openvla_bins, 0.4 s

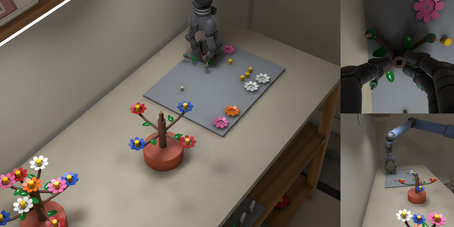R 122 -228 2116, 5 72 70, 79 40 -46, 23, tips 0 -24 176, 15 22 178, -15 21 178. Base. Camera 1390, -3 -70 -71

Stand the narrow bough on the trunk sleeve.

128 128 128 128 128 128 26 128 129 128 128 128 128 128 128 128 128 128 128
